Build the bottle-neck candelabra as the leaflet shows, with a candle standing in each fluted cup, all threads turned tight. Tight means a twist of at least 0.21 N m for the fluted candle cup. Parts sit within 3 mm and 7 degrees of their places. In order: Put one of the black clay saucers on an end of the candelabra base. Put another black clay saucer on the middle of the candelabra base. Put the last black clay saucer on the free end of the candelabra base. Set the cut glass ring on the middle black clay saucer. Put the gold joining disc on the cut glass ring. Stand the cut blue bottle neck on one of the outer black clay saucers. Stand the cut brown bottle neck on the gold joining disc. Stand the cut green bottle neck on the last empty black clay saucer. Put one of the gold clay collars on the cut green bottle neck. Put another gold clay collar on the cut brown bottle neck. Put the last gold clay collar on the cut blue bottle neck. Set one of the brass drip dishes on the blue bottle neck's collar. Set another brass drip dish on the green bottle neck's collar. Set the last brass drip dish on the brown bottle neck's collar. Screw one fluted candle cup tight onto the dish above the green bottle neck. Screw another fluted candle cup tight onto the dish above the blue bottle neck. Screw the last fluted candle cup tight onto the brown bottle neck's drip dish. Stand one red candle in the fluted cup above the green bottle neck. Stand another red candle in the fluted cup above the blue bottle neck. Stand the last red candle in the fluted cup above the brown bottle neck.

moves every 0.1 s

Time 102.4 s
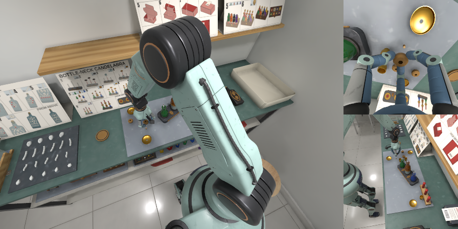C557 R457662343499600500402499478025t500479646i518510646m482510646e499534306 E480557

R517456515t500513494i483491491m517490490
R521459519t500515493i481490490m519489489
R527465522
R531471525
R535480527
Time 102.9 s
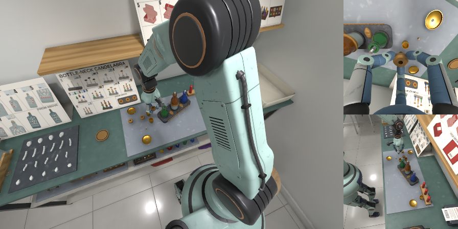C557 R471643356499600499402499478025t500479646i518510646m483510646e512524302 E480557

R536487527
R530496522t500513494i483491492m517490491
R522503515t500511495i485493493m515492492
R512507508t500510496i487494494m513493493
R504508503
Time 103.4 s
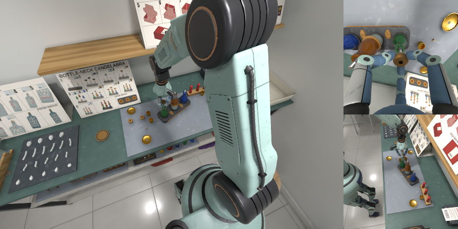C557 R483643364499600499402499478025t500479646i518510646m482510646e518524306 E480557

hold
R500502500
hold
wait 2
R499501500
R499503501
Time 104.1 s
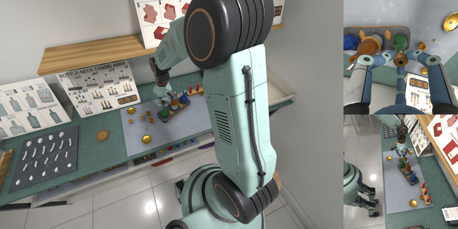C557 R483644364500600499402500478025t500479646i518510646m482510646e518524307 E480557

R500504501
R500504500
R500505500
R500505500
R500505500
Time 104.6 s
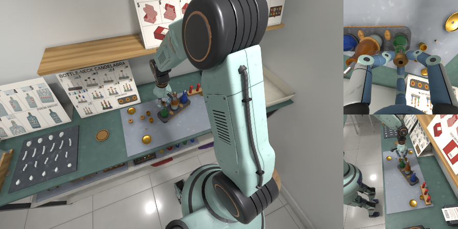C557 R483647365500600499402500478025t500479646i518510646m482510646e517526308 E480557

R500505500
R500505500
R500505500
R500504500
R500504500
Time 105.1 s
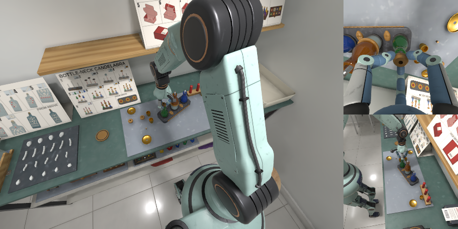C557 R483649365500600499402500478025t500479646i518511646m482510646e516527309 E480557

R500505500
R500505500
R500505500
R500505500
R500505500
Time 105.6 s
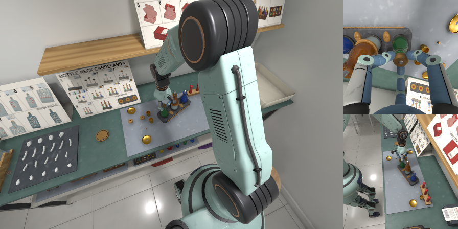C557 R483652365500600499402500478025t500479646i518510646m482510646e516528310 E480557

R500505500
R500505500
R500504500
R500500500t500511495i486493494m514492493
Rt500512494i484492492m516491492
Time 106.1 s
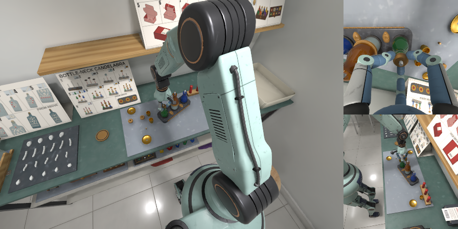C557 R483653365500600499402500478025t500479646i518511646m483510645e515529311 E480557

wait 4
Rt500511495
Rt500505498i492496497m508496497
Rt500499500i501500500m500500501
Rt500498500i502501500m498501500
Rt500497500i503502500m497502500
hold
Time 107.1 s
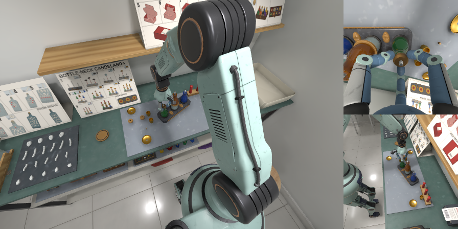C557 R483653365500600499402500478030t500477646i520511646m481512646e515529311 E480557

hold
Rt500499500i502501500m498501500
Rt500498500m498501500
R500496500t500495500i504502500m496502500
R500491500t500496501
R495484499t500497501m497501501
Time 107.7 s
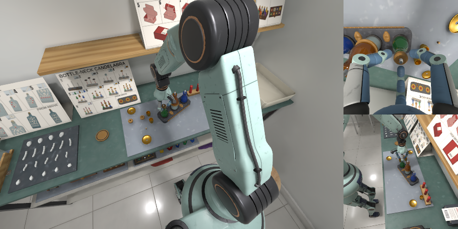C557 R483650365500600499402500478041t500471646i525514646m476514646e516528310 E480557

R487479499
R477480497
R466485496
R458494494
R453504492
